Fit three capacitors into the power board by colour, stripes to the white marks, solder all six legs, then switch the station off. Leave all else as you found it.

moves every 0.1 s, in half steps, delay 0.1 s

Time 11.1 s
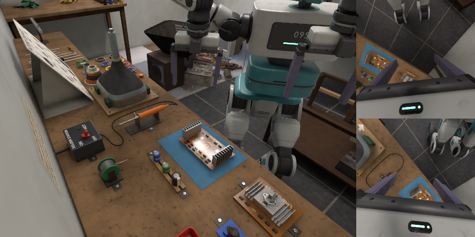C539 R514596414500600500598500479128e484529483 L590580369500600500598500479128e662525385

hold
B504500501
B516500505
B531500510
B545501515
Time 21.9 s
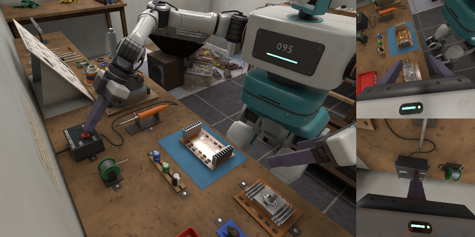C539 R431610371448577462559500419000e481552470 L564596334466579551585503552094e659552308

R482504488 L513508489508486500500
R490506492 L506504493
L503502497500498498500
L500500500
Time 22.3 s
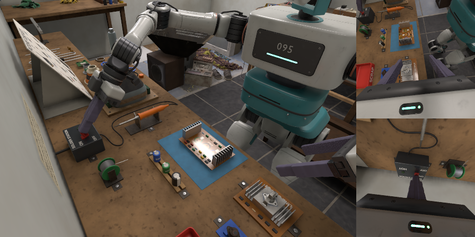C539 R428609369448577462559500419000e481553467 L567598332461576552580500560094e666555310

L498500500500500500500
R500504498500500500533 L498500500
R505500503
R514492509
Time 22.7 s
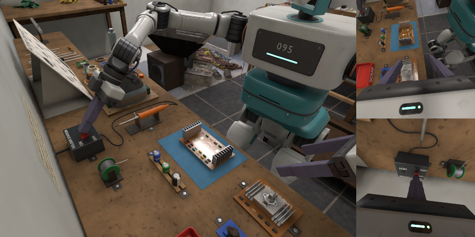C539 R428609369448576462559500419000e481553467 L567598332461577551580500560094e666555310

R533476518502500498500e503480521
R553470520504500493500e504474517 Le500490502
R573482502512500484500
R588500483518500473500
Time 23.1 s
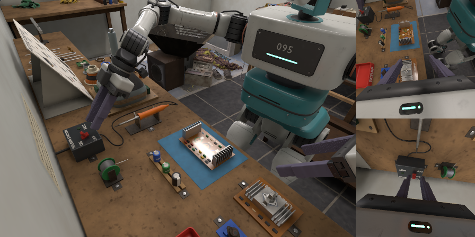C539 R437605372451579464558500419033e481549471 L567598332461577552580500560094e666554310

R597510469524500468500
R598514467524500468500
R598514467524500468500
R596514466524500466500
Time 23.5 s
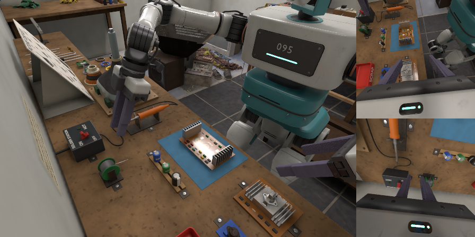C539 R458607366470593479559500419033e483546457 L567598332461577551580500560094e666554310

R596512466524500466500
R593514468522500468500
R578522472518500475500
R555532482514500483500
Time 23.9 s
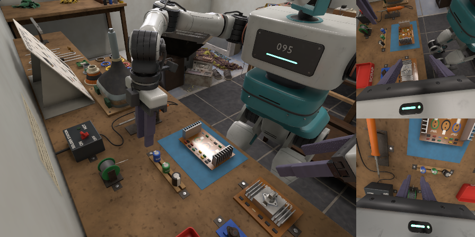C539 R479610359494600495558500419033e489546438 L567598332461577551580500560094e666554310

R529532490507500489500
R509526496
R500514500
hold
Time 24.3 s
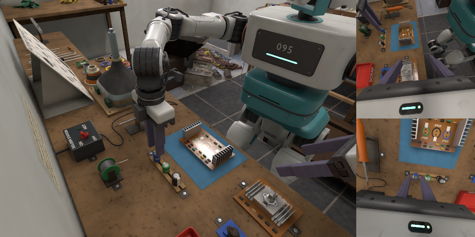C539 R484616357500600500558500419033e492550431 L567598332461577551580500560094e666554310

hold
hold
R500506500
R502516500
R502526500
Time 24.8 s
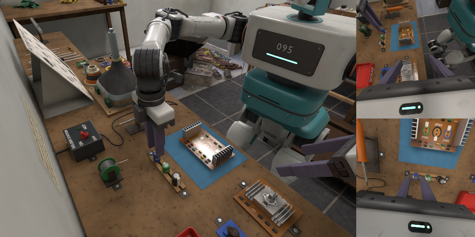C539 R484617357500600500558500419033e491551432 L567598332461577551580500560094e666554310

R500530500
R500526500
R500518500
R500510502
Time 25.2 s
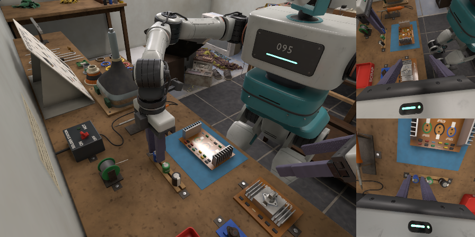C539 R484623357500600500558500419033e491553432 L567598332461577551580500560094e666554310

hold
R500500500
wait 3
R500500500500500500467
hold
hold
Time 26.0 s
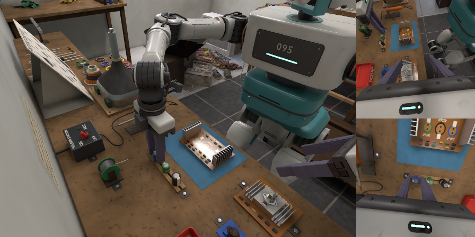C539 R484624357500600500558500419033e491554432 L567598332461577551580500560094e666554310

hold
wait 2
R500494500
R500482500
R502462500500502500500
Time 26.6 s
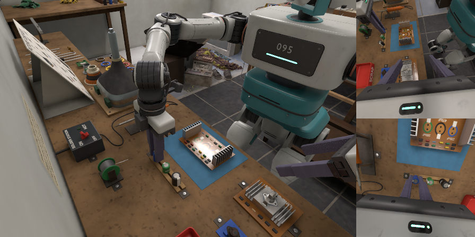C539 R484624357500600500558500419020e491554432 L567598332461577551580500560094e666554310

R504438501500504500500e507464495
R518434502500520500500
R543448508500544500500
R559472511500560500500
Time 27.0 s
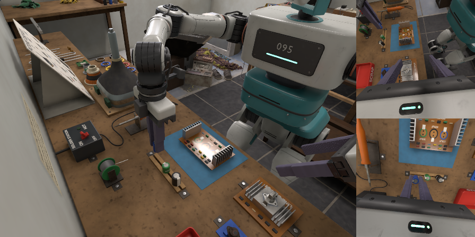C539 R486612357500600500553500415020e492547432 L567598332461577551580500560094e666554310

R565488511500568498500
R565498511500570498500
R565502511500568498500
R565502513500568498500e506480501
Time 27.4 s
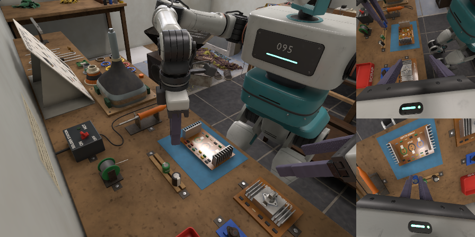C539 R500608359500600500507500400020e492543434 L567598332461577552580500560094e666554310

R563502512500570500500e509478498
R565500511500570500500e511478496
R565500511500570498500e512478494
R561502510500566498500e512482492
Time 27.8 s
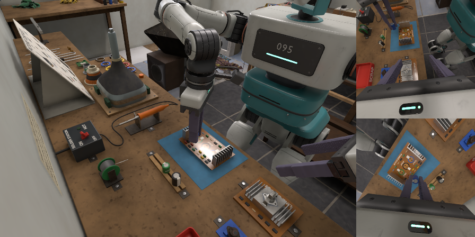C539 R514609362499600500456499410020e494538434 L567598332461577551580500560094e666554310

R555504510500560500500e514480493
R541510507500544500500
R522518503500524498500
R508518502
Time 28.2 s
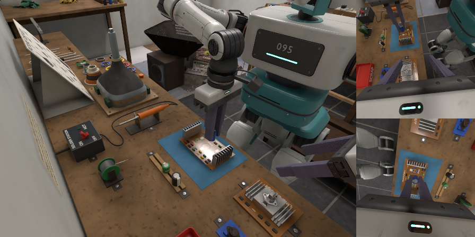C539 R526610364499600500422499437020e496534433 L567598332461577551580500560094e666554310

hold
R500502500
hold
hold
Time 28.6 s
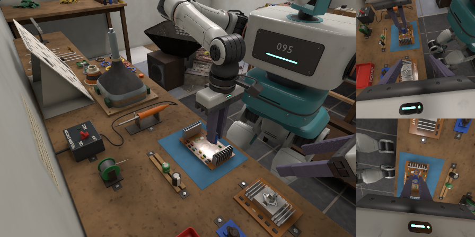C539 R527612364500600500420500440020e496535432 L567598332461577551580500560094e666554310

hold
R503518495
R507536489
R506542491
R503538495
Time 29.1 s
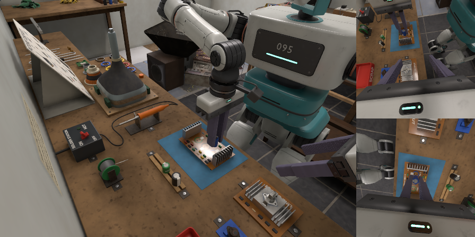C539 R527616363500600500420500440020e496537430 L567598332461577551580500560094e666554310

R500528498
R500518500
R500514500
R500518500
